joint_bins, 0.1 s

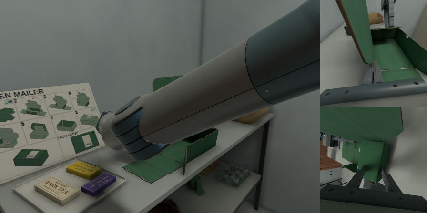R joints 76 54 -98 93 112 -52 25, 609 -249 849, 2 55 -84, 1 -84 -55, 61. L joints 57 14 -68 46 118 -60 -84, 723 -41 795, -3 -84 -54, -100 2 4, 3. Torso joints 733. Base. Camera 160 586 1161, 63 -74 -24, -76 -65 1

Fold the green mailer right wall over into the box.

132 122 121 131 113 124 144 121 128 128 128 128 128 128 128 0 128 128 128 128
